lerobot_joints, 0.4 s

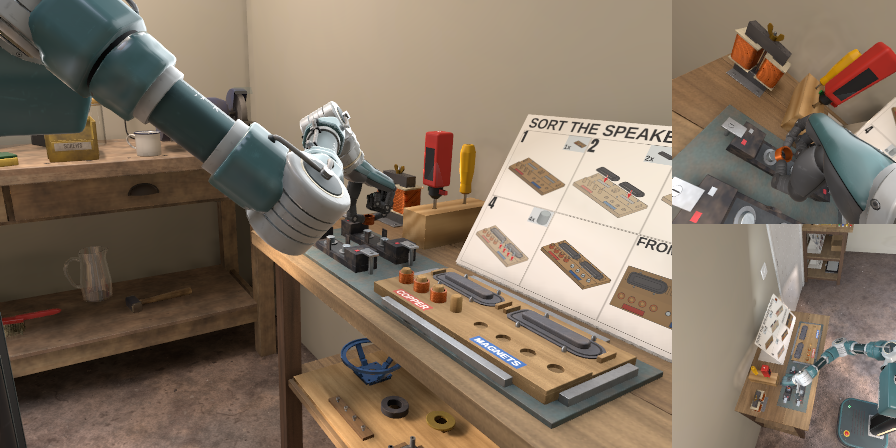R joints 46 20 -59 96 17 -82 58, 584 10 50, 1 1 -100, 100 0 1, 9, tips 17 29 107, 18 63 108, 6 44 64, -9 41 57, -21 40 52. Torso joints 727. Base. Camera 58 -802 334, 46 84 -28, 88 -48 0
{"j1.pos": 45.6, "j2.pos": 20.4, "j3.pos": -59.2, "j4.pos": 95.7, "j5.pos": 17.4, "j6.pos": -82.2, "j7.pos": 57.7, "grip.pos": 10, "thumb_x.pos": 17.4, "thumb_y.pos": 29.1, "thumb_z.pos": 106.6, "index_x.pos": 18.3, "index_y.pos": 63.2, "index_z.pos": 108.2, "middle_x.pos": 6.1, "middle_y.pos": 43.6, "middle_z.pos": 63.7, "ring_x.pos": -9.5, "ring_y.pos": 40.9, "ring_z.pos": 57.3, "little_x.pos": -21.3, "little_y.pos": 40.1, "little_z.pos": 51.9, "t1.pos": 726.9, "forward.pos": 0.0, "left.pos": 0.0, "turn_left.pos": 0.0}

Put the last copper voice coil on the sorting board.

{"j1.pos": 44.1, "j2.pos": 32.5, "j3.pos": -55.4, "j4.pos": 105.7, "j5.pos": 23.7, "j6.pos": -82.2, "j7.pos": 55.4, "grip.pos": 0, "thumb_x.pos": 17.6, "thumb_y.pos": 35.1, "thumb_z.pos": 104.0, "index_x.pos": 19.7, "index_y.pos": 54.0, "index_z.pos": 103.7, "middle_x.pos": 6.1, "middle_y.pos": 44.6, "middle_z.pos": 63.0, "ring_x.pos": -10.1, "ring_y.pos": 43.5, "ring_z.pos": 55.6, "little_x.pos": -21.6, "little_y.pos": 41.9, "little_z.pos": 51.3, "t1.pos": 728.0, "forward.pos": 0.0, "left.pos": -0.1, "turn_left.pos": 0.0}
